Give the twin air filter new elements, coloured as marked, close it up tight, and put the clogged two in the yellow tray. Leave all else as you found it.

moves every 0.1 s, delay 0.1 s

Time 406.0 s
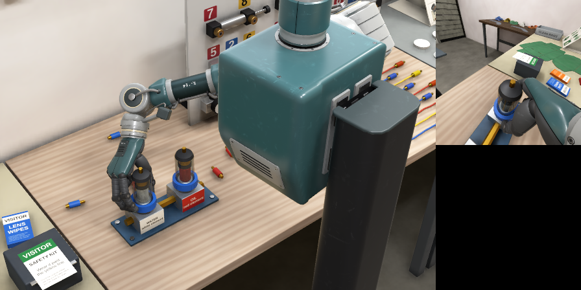C539 R453761527535589470435500424053t506513623i525581626m507583626r490543556l478542551e526694560

Rt503493501i499506500m500505500r500499501l500499501
R500494498t505489501i499510500m499510500r500500503l500498504
R500485498t506490501m499508500r500499504l500499503
R500472499t506494501r500499507l501499506
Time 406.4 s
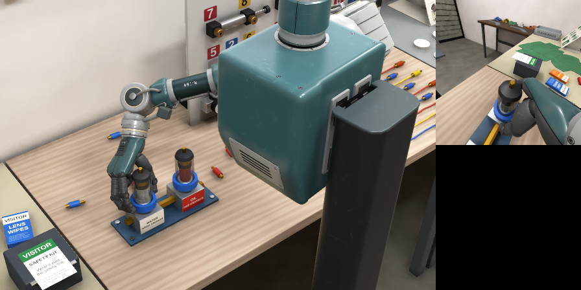C539 R452760527534589470434500425069t509505624i525589626m507590626r490542558l478540553e527694560

R501461499
R500451499r500499504l501499504
R501445498i499500500r500499503
R502445496l500500501
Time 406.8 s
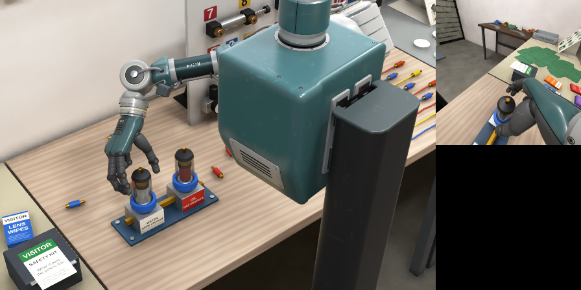C539 R452743527534589470434500425076t514501625i524592626m507592626r490541564l479539558e530688565

R504451493t501501500l500500501
R509462487
R512472482
R514483481
